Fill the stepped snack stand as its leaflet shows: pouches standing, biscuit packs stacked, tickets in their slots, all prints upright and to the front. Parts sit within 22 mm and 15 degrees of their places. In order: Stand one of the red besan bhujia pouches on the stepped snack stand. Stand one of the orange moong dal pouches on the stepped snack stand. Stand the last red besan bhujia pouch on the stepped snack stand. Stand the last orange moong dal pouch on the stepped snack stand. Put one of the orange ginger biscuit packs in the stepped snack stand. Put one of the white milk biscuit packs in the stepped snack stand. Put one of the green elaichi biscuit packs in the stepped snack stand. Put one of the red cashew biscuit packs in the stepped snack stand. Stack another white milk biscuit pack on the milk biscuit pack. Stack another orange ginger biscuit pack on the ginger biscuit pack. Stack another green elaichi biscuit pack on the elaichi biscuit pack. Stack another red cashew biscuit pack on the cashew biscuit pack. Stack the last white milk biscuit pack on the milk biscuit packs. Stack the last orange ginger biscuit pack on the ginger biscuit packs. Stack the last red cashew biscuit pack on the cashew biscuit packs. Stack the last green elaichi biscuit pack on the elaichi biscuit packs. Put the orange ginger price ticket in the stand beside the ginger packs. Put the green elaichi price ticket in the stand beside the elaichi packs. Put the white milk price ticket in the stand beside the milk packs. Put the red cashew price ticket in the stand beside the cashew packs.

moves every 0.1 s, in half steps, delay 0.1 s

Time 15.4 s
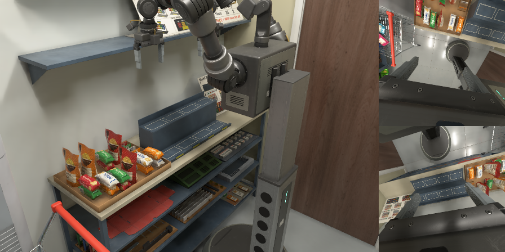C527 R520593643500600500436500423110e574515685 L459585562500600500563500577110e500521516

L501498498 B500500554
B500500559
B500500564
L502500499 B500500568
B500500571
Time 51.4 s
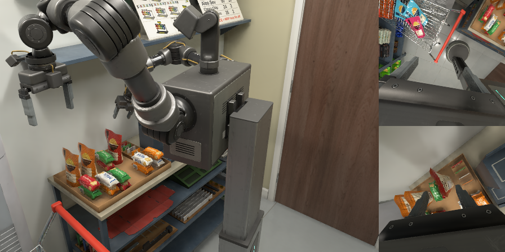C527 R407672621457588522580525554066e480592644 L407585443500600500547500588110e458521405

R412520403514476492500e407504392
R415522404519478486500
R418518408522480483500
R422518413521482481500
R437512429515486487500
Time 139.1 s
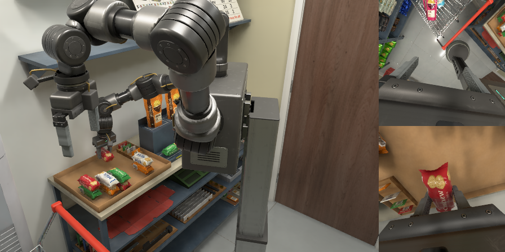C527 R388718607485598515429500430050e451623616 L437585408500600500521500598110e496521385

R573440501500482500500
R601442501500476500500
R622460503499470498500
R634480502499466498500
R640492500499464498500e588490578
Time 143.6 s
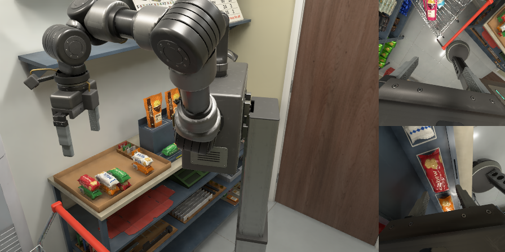C527 R516715692487598488569500428066e550600662 L437585408500600500521500598110e496521386

R416476402505540490500
R408488400505544490500
R409490400505548488500
R410490402505550488500
R414490401502552487500
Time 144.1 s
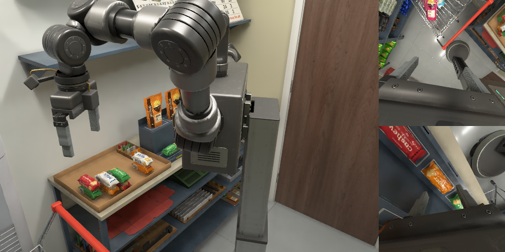C527 R496710668492600497540500408069e549600662 L437585408500600500521500598110e496521386

R413490397502556487500
R415490398502556485500
R412490395500554485500e369530495
R413490399498554486500
R413488397497554484500
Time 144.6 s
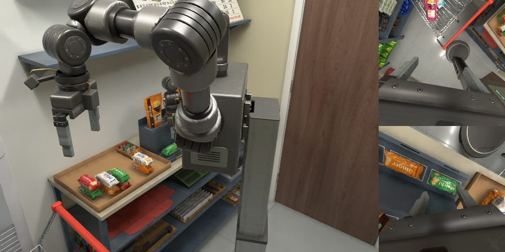C527 R471707639505600499487500401069e516609662 L437585408500600500521500598110e496521386

R414490394495552485500
R414490394494548487500e368506456
R415490396495546489500e376498449
R415490398495542491500e385492445
R421494405495536491500e402496444
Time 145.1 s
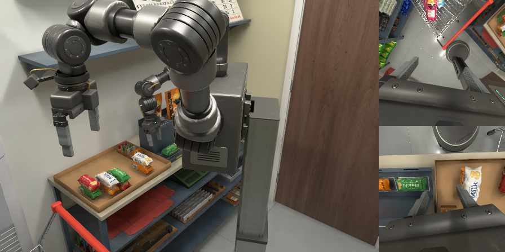C527 R451705615514599492450500413069e489611654 L437585408500600500521500598110e496521386

R436494425496526495500e427500453
R455496447497516497500e452506464
R476498470498508499500e475504480
R490500488498504501500
R498500499
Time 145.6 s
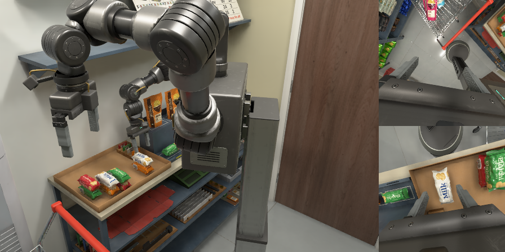C527 R438704599516598487435500424069e471612642 L437585408500600500521500598110e496521385

hold
R500500500
hold
hold
hold
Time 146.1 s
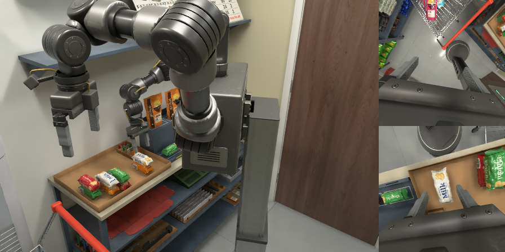C527 R438704599516598487435500424069e471612643 L437585408500600500521500598110e496521386

hold
R501516502500498500500
R499534502
R498550501500496500500
R498556501
R501552502
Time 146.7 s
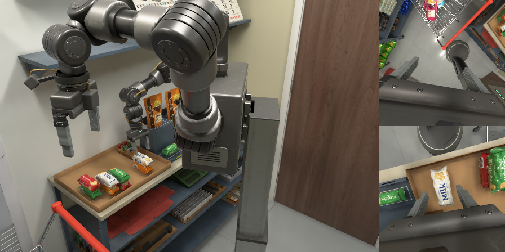C527 R438710600516598487436500423069e470615641 L437585408500600500521500598110e496521385

R500546500
R500540500
R500532500
R500518500
R500506500
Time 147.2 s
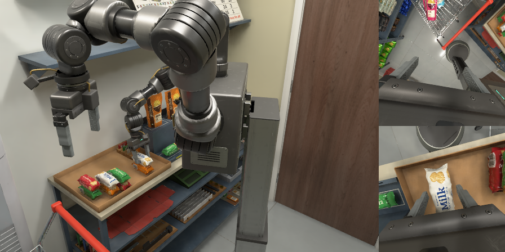C527 R438722600516598487437500422069e470622638 L437585408500600500521500598110e496521385

hold
R502500499500500500460
R500500500500500500460
R500500500500500500460
R500500500500500500464
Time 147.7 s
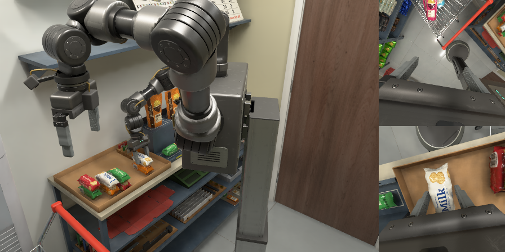C527 R438723600516598487437500422050e470623638 L437585408500600500521500598110e496521385

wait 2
R500498500
R500486500
R500468500e498476507
R500448500
R500438500
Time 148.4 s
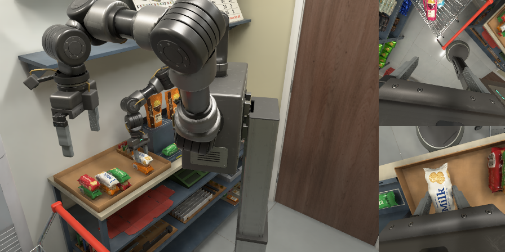C527 R438718600516598487437500422050e470619640 L437585408500600500521500598110e496521386

R500444500
R502458499
R500476500
R500492500
hold
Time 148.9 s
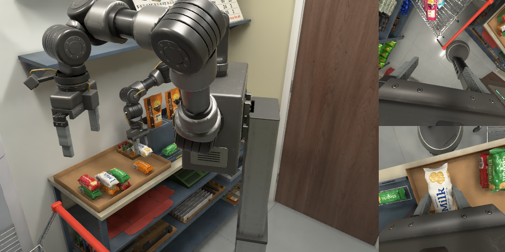C527 R438708600516598487437500422050e471614642 L437585408500600500521500598110e496521385

hold
hold
R519500509500496500500
R542500523500492500500
R569502542500484500500
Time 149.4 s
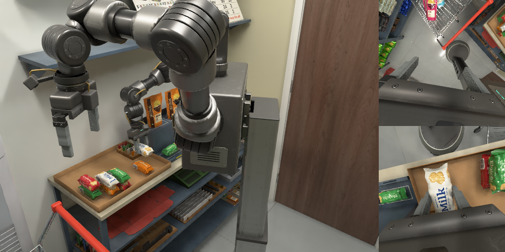C527 R440708601516598487438500421050e471614642 L437585408500600500521500598110e496521385

R587502560500478500500
R596504578500474500500e583482553
R593504589499470498500
R590504598499466498500
R589504603500462500500
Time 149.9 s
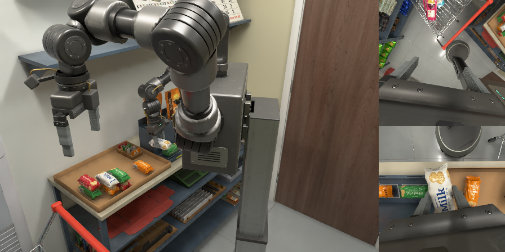C527 R462709619519598491458500409050e490611654 L437585408500600500521500598110e496521386

R587504603500460500500
R585504604500460500500
R586504606502458499500
R585504604502456499500
R585504604500456500500
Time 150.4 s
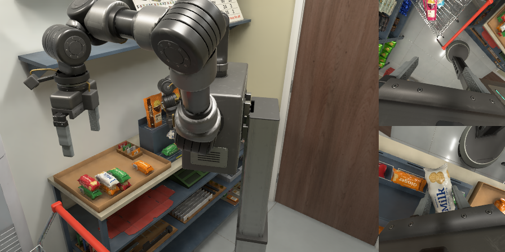C527 R487710649521598499497500400050e520607663 L437585408500600500521500598110e496521386

R583504604500456500500
R583504604502456499500
R583504603502456501500
R583504604501456502500
R583504604500458500500
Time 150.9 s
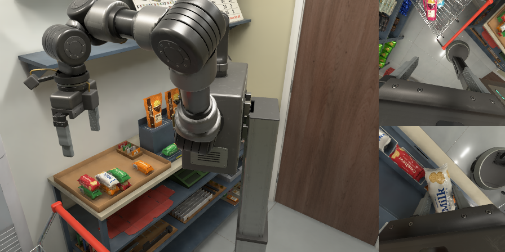C527 R509712677519598507536499407050e541603663 L437585408500600500521500598110e496521386

R583504604502460499500
R583504604502460499500
R581504603502462501500
R581504603501466502500
R579504604500468500500
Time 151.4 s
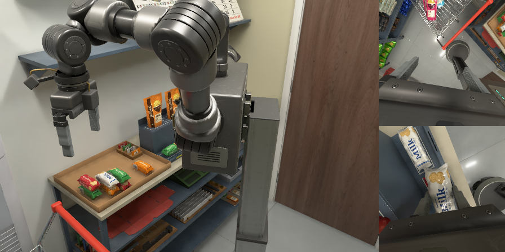C527 R529713701516598513563500422050e548601662 L437585408500600500521500598110e496521386

R575506605502470499500
R558510595502478499500
R538514578502486499500
R519520555
R505526536
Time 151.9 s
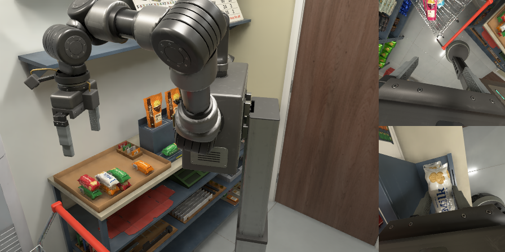C527 R545716726514598516577499436050e541608663 L437585408500600500521500598110e497521386

R496530522
R494530514
R496520507
hold
hold
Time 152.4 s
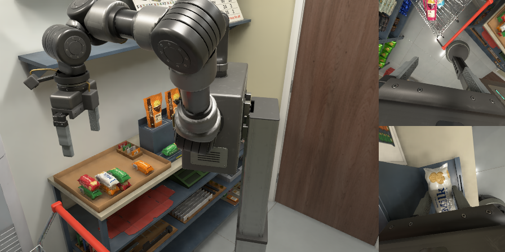C527 R545722730514598516577500436050e533621661 L437585408500600500521500598110e496521386

hold
R499502498500500500516
hold
hold
hold
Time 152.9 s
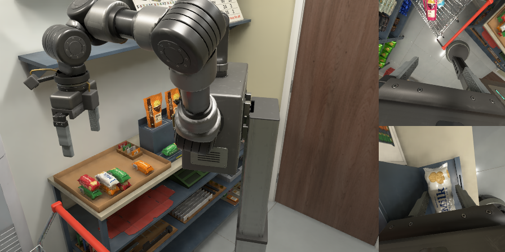C527 R545722730514598516577500436066e534621661 L437585408500600500521500598110e496521386

R500488500
R500468500
R503446497
R511430488
R518432463499496502500
